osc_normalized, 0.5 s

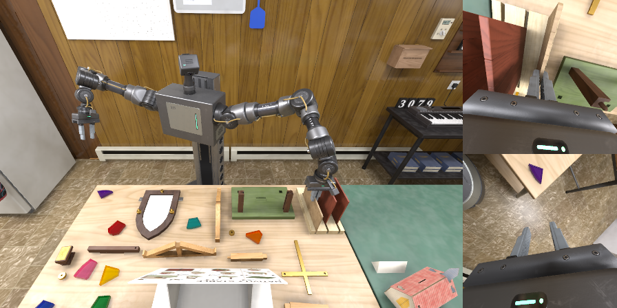R 438 -399 251, 40 8 -91, 92 -5 40, 39. L 284 753 126, 0 1 -100, 39 -92 0, 5. Base. Camera 1025 637 882, -73 -29 -62, -38 93 1

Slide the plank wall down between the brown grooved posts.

[0.000, 0.000, 0.000, 0.000, 0.000, 0.000, 0.29, 0.014, -0.049, 0.420, -0.008, -0.025, 0.000, 1.00, 0.000, 0.000, 0.000]
